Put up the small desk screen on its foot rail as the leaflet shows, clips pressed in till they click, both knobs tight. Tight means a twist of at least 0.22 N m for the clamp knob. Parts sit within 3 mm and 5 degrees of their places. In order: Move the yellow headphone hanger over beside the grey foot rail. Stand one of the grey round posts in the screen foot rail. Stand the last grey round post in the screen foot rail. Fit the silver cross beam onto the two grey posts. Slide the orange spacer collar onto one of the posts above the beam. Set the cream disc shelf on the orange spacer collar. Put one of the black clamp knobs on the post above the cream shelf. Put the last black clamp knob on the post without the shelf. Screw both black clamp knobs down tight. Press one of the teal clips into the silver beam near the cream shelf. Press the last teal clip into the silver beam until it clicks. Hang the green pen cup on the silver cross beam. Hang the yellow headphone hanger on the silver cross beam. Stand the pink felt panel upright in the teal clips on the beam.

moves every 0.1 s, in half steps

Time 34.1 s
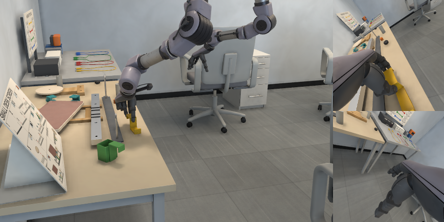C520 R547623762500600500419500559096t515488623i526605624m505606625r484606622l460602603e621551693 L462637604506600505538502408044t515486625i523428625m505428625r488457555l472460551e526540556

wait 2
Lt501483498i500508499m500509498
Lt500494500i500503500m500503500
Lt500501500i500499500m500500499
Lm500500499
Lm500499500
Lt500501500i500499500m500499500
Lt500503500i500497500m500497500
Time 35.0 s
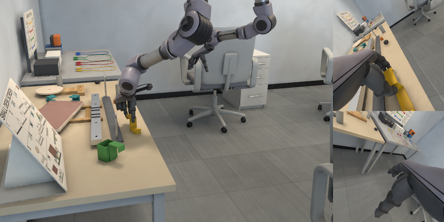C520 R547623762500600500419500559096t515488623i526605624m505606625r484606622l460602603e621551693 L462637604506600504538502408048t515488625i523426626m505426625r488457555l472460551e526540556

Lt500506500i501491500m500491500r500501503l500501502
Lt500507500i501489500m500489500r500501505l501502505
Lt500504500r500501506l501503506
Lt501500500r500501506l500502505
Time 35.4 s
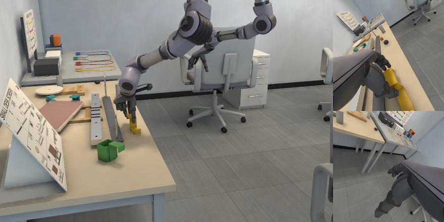C520 R547623762500600500419500559096t515488623i526605624m505606625r484606622l460602603e621551693 L462637604506600505538502408065t514495625i524415626m505415625r488458560l473462555e526540556

Lt501498500r500501505l500500504
Lr500501504
Lr500501502
hold
hold
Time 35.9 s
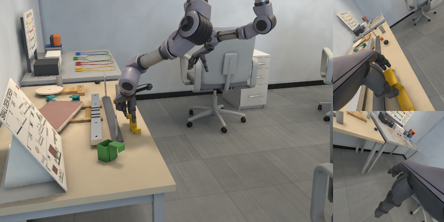C520 R547623762500600500419500559096t515488623i526605624m505606625r484606622l460602603e621551693 L462637604506600505538502408064t515493625i524414626m505414625r489460566l473462559e526540556

L501490502
L501478502
L500456500
L499438498
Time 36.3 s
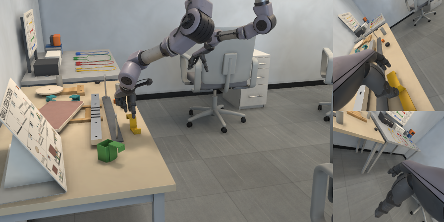C520 R547623762500600500419500559096t515488623i526605624m505606625r484606622l460602603e621551693 L462631605506600505538502408064t515493625i524414626m505414625r489460566l473462559e527538552

L498418501
L496404507500502500500
L492410523
L486424541500502500500
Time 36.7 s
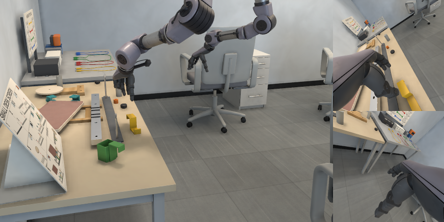C520 R547623762500600500419500559096t515488623i526605624m505606625r484606622l460602603e621551693 L461614606506600504537502407064t515493625i524414626m505414625r489460566l473462559e525529541

L478448566500504500500
L470468584501506502500
L463484603501506502500
L461494612499506502500
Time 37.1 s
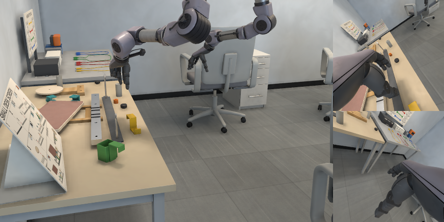C520 R547623762500600500419500559096t515488623i526605624m505606625r484606622l460602603e621551693 L454606626505600504534502406064t515493625i524414626m505414625r489460566l473462559e524538553

L460498616499506502500
L458500616497508503500
L460500614497508503500
L460498614499506504500
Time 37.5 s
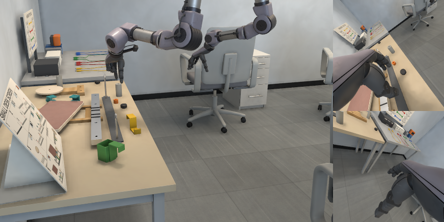C520 R547623762500600500419500559096t515488623i526605624m505606625r484606622l460602603e621551693 L447606647504600502529501404064t515493625i524414626m505414625r489460566l473462559e520551584

L461498612499506504500
L462498607497506505500
L470500589497506503500
L476500573499504502500
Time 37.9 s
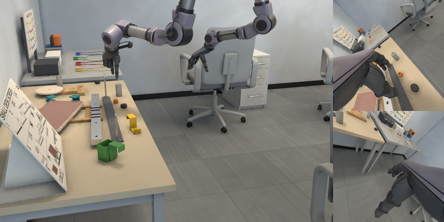C520 R547623762500600500419500559096t515488623i526605624m505606625r484606622l460602603e621551693 L439606671501600500524500403064t515493625i524414626m505414625r489460566l473462559e513551609

L484500548
L489500530501502502500
L495500514
hold
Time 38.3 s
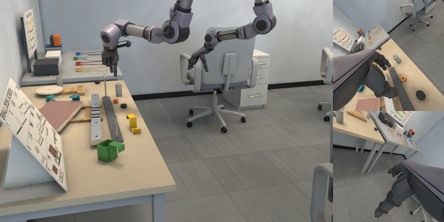C520 R547623762500600500419500559096t515488623i526605624m505606625r484606622l460602603e621551693 L437606677501600500523500403064t515493625i524414626m505414625r489460566l473462559e510550616

hold
hold
B503497500
L500500500 B509489500
B519477499
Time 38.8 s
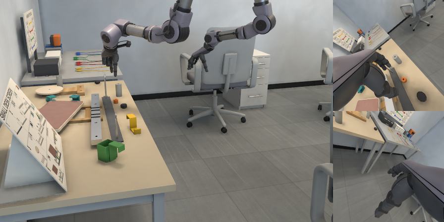C520 R547623765500600500419500559096t515488623i526605624m505606625r484606622l460602603e621551695 L436606680500600500523500403064t515493625i524414626m505414625r489460566l473462559e510550618

B528465499
B534457499
B536454500
B535456500
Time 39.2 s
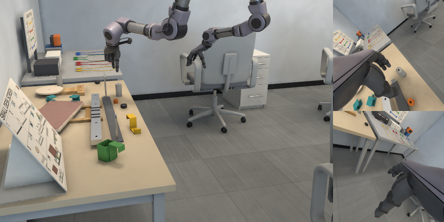C520 R546623788500600500419500559096t515488623i526605624m505606625r484606622l460602603e620551716 L436606704500600501523501403064t515493625i524414626m505414625r489460566l473462559e509550639

B531461500
B524470499
B515481499
hold
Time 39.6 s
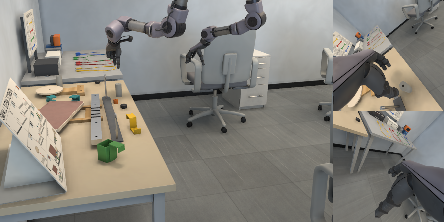C520 R546623803500600500419500559096t515488623i526605624m505606625r484606622l460602603e620551733 L435606719500600501523501403064t515493625i524414626m505414625r489460566l473462559e509550657

hold
hold
hold
hold
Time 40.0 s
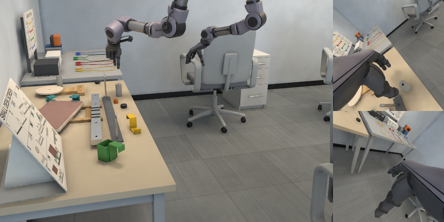C520 R546623802500600500419500559096t515488623i526605624m505606625r484606622l460602603e620551733 L435606718500600501523500403064t515493625i524414626m505414625r489460566l473462559e509550656

hold
hold
hold
L500512500t500499500i500501500m500502501
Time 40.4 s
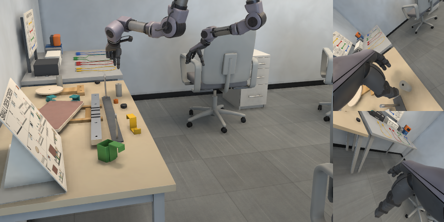C520 R546623802500600500419500559096t515488623i526605624m505606625r484606622l460602603e620551733 L435606718500600501523500403064t515493625i524414626m505414625r489460566l473462559e509550656

L500528500t500496500i500504500m500505501
L498554501m500505500
L498574501500498500500t500496500i500504500
L500588500t500501500i500500499
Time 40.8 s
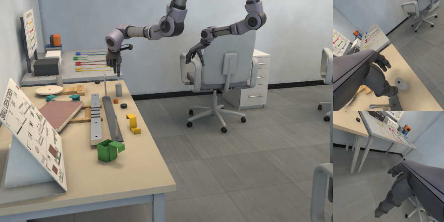C520 R546623802500600500419500559096t515488623i526605624m505606625r484606622l460602603e620551733 L435619718501600500523500403056t515489625i524418626m505419625r489460566l473462559e507549658

L500586500t500496500i500502500m500503500
L500568500499500502500t500499500m500501500
L498550501m500501500
L500532500t500499500m500499500
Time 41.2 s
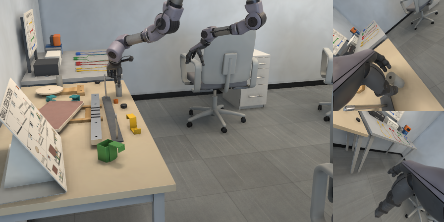C520 R546623802500600500419500559096t515488623i526605624m505606625r484606622l460602603e620551733 L435632718500600500523500403053t515488625i524420626m505421625r489460566l473462559e502546662

L500518500
hold
hold
L500500500
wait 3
L500502500t500497500i500504500m500504500
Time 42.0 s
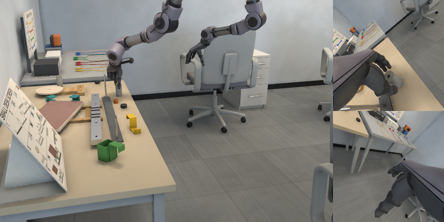C520 R546623802500600500419500559096t515488623i526605624m505606625r484606622l460602603e620551733 L435634718500600500523500403052t515487625i523420626m505420625r489460566l473462559e501546663

L499504498t500495500i500505500m500505500
L499504498i500505500m500505500
Lt499496500i499506500m500505500
Lt499496500i499506500m500505500
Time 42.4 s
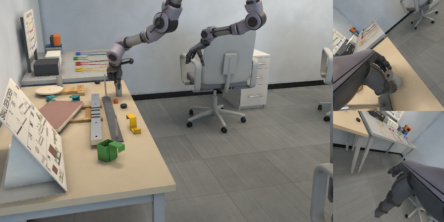C520 R546623802500600500419500559096t515488623i526605624m505606625r484606622l460602603e620551733 L435634718500600500523500403043t515483625i523425626m505425625r489460566l473462559e500546663

Lt500495500i499506500m500505500
Lt500495500i499507500m500505500
Lt500495500i499507500m500505500
L500500500502500499500t500499500i499507500m500505500
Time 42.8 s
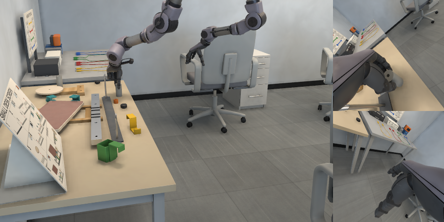C520 R546623802500600500419500559096t515488623i526605624m505606625r484606622l460602603e620551733 L435634718500600500523500403031t515478625i522433626m505432625r489460566l473462559e500546663

Li500502499m500505500
Lt500500499m500505500
Li500500499m500505500
Lt501491499i500506499m500502499
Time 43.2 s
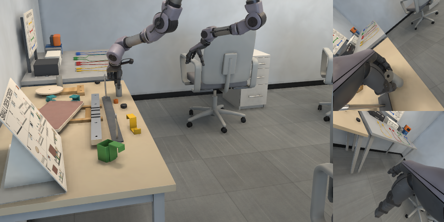C520 R546623802500600500419500559096t515488623i526605624m505606625r484606622l460602603e620551733 L435634718500600501523501403029t515480625i522435625m505437626r489460566l473462559e500546662

Lt501483497i499509498m500504497r500500498l500500498
R503500503500502500500 L500496500t501481496i499509498m500505497r500500497
R511498510500506500500 L500486500m500506497r500500497l500500497
R525494523500514500500 L501470502t502483496i499510497m500507497r500500497
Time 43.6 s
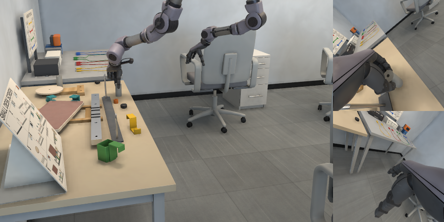C520 R547623803500600500420500560096t515488623i526605624m505606625r484606622l460602603e620550734 L435634717500600500523500403026t514477624i522435626m505437625r489460563l473462557e501546662

R538490535500522500500 L501452502r500500497l500500498
R553486550500532500500 L501430502t502482496i499511497m500508497r500500497l500500498
R566482563500540500500 L500410500t503480495i499512496m500509496r500500497l500500498
R578480575502546499500 L499398498500498500500t503478494i499513496m500510496r500499497l500499498
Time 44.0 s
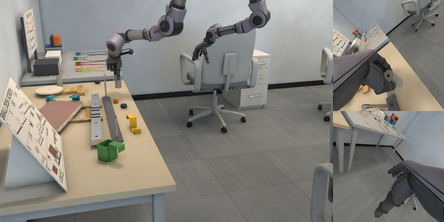C520 R556620811500600499433500574096t515488623i526605624m505606625r484606622l460602603e628548739 L435622718500600501523501403026t514477624i522436626m505437625r489460560l473462555e507549658

R583480581502550499500 L500394494l500499498
R583480580500550500500 L504404482499492498500m500509496r500499498l500499498
R586478583500552500500 L506414467499486498500r500499499l500499498
R588478582501552498500 L515434446499478498500
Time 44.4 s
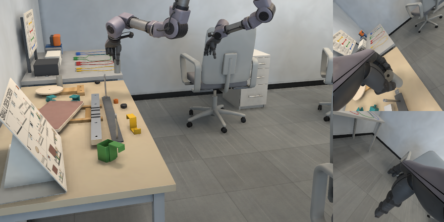C520 R576615830499600499468500595096t515488623i526605624m505606625r484606622l460602603e638541751 L436599714500600501529501404026t515477624i522436626m505437625r488459557l472461552e512551653

R585478581501552498500 L518454427500470500500r500498499l500499499
R585478581501552498500 L522470410500462500500
R586478583502552499500 L527482398499456498500
R583478581500552500500 L528490393499454498500
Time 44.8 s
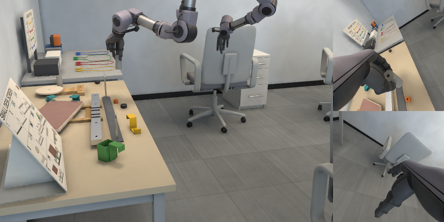C520 R592611845500600500500500600096t515488623i526605624m505606625r484606622l460602603e642534763 L439592699500600501550501413026t515477624i522436626m505437625r488457556l472460551e521553636

R580480578499550498500 L526492396500454500500
R572482570501544498500 L522492410500460500500
R560486557501536498500 L518494427500468500500
R546488542500528500500 L514494443498476501500
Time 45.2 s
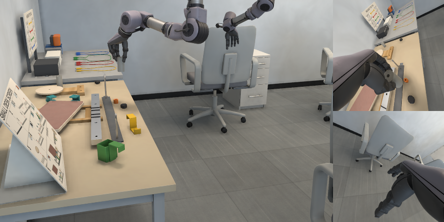C520 R609607862500600500536500593096t515488623i526605624m505606625r484606622l460602603e641529773 L445590676500600501576501435026t515477624i522436626m505437625r488457556l472460551e531550616

R528492528500518500500 L509496463498484499500
R517496516501510498500 L505498480499492498500
L500498494500498500500
hold
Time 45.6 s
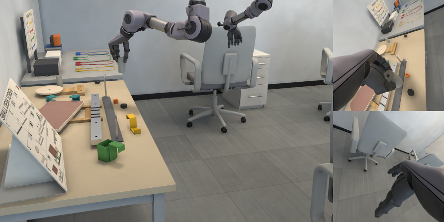C520 R614606866500600500545500590096t515488623i526605624m505606625r484606622l460602603e640528775 L446589671500600501580500441026t515477624i522436626m505437625r488457556l472460551e532548611

R500500500500500500500
hold
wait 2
L500500500
B502501504
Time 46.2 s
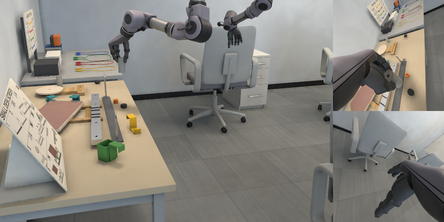C520 R614606866500600500545500590096t515488623i526605624m505606625r484606622l460602603e640528775 L446589671500600500580500440026t515477624i522436626m505437625r488457556l472460551e532548611

B505502512
B509503521
B512505529
B513508537
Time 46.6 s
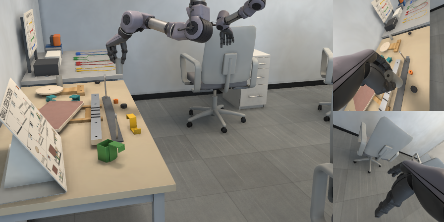C520 R597606869500600500539500592096t515488623i526605624m505606625r484606622l460602603e632528780 L443589664500600500584500446026t515477624i522436626m505437625r488457556l472460551e533548610

B513513546
B515516553
B518517558
B521518565
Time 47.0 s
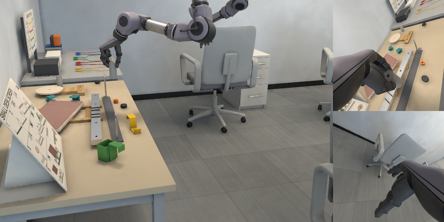C520 R558606869500600500523500597096t515488623i526605624m505606625r484606622l460602603e608528786 L439589642500600501592500460026t515477624i522436626m505437625r488457556l472460551e535548603

B524519571
B527519574
B530519578
B532518581
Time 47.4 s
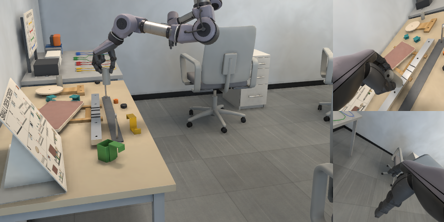C520 R509606863500600500504500600096t515488623i526605624m505606625r484606622l460602603e570528791 L436589617500600501598500478026t515477624i522436626m505437625r488457556l472460551e539548596

B535517585
B536515583
B537514585
B537513584
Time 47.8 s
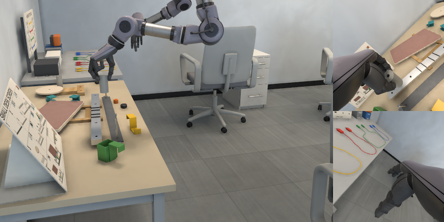C520 R441606841500600500476500597096t515488623i526605624m505606625r484606622l460602603e525528789 L439589584500600501600500506026t515477624i522436626m505437625r488457556l472460551e543548593

B536512582
B536512581
B534512578
Li499513496m500508497 B532511573
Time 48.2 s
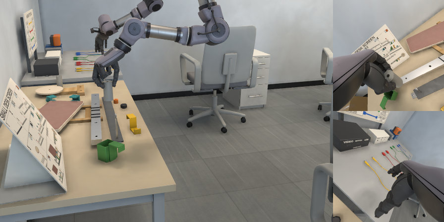C520 R390606809500600500454500589096t515488623i526605624m505606625r484606622l460602603e483528778 L448589559500600501596500529026t515477624i522436626m505437625r488457556l472460551e547548592

B530510568
B527509561
B525508556
B521507549
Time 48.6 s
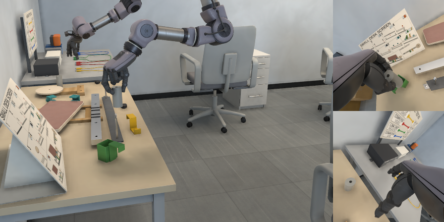C520 R357606778500600500439500580096t515488623i526605624m505606625r484606622l460602603e453528763 L458589542500600500589500546026t515477624i522436626m505437625r488457556l472460551e550548592

B518506541
B514504532
B511503525
B507502517
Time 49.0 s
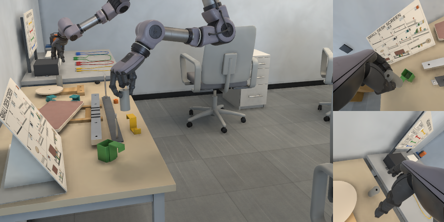C520 R343606760500600500432500574096t515488623i526605624m505606625r484606622l460602603e438528753 L465589534500600500584500554026t515477624i522436626m505437625r488457556l472460551e552548592

B504501508
hold
hold
hold
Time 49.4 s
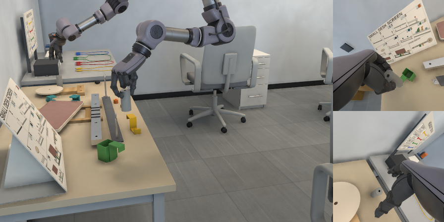C520 R342606758500600500432500573096t515488623i526605624m505606625r484606622l460602603e436528751 L466589533500600500584500554026t515477624i522436626m505437625r488457556l472460551e552548592

hold
hold
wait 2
Rr501484501l501495502
Rr504456492l506472506
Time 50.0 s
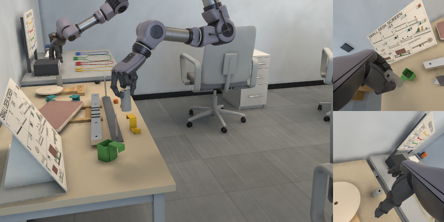C520 R342606758500600500432500573096t515488623i526605624m505606625r485596623l461598605e436528751 L466589533500600500584500554026t515477624i522436626m505437625r488457556l472460551e552548592

Rr505439465l512443490
Rr503454448l511443461
Rr501480458l506469454
Rl501493471
